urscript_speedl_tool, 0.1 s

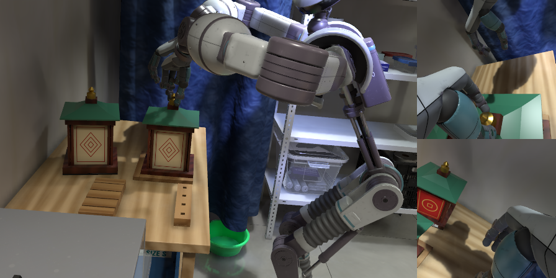R -121 349 1513, 0 100 0, -100 0 -2, 52, tips 21 22 153, 30 94 155, 6 94 154. L -78 356 1282, -1 100 1, 60 2 -80, 13, tips 21 -35 153, 24 -81 155, 9 -55 88. Base. Camera 1410, 4 35 93, 100 -10 0

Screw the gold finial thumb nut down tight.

speedl(in_tool([0.000, 0.000, 0.000, 0.00, 0.00, 0.00]), a=5) # right
rq_move(143) # right
set_thumb([0.000, 0.000, 0.000]) # right
set_index([0.000, 0.000, 0.000]) # right
set_middle([0.000, 0.000, 0.000]) # right
speedl(in_tool([0.000, 0.000, 0.000, 0.00, 0.00, 0.00]), a=5) # left
rq_move(255) # left
set_thumb([0.003, -0.022, -0.004]) # left
set_index([0.002, 0.029, -0.004]) # left
set_middle([0.000, 0.000, 0.000]) # left
set_base([0.000, 0.000, 0.00])
